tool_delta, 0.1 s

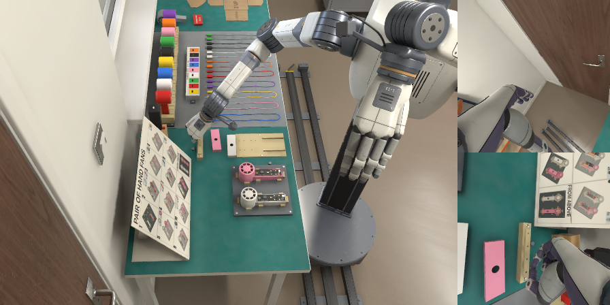R -85 1296 1064, -5 84 54, -66 38 -65, 0, tips 18 36 106, 20 53 108, 7 44 67, -10 42 60, -22 40 55. L 243 584 453, 0 100 0, 41 0 91, 96, tips 15 12 123, 21 -106 124, 4 -106 125, -13 -107 122, -28 -104 102. Base. Camera 1342, 2 80 60, 100 -2 0

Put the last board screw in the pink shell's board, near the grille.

R500501499508487531501t500503499i500498499m500500500l500500500 L500500500 B500500500
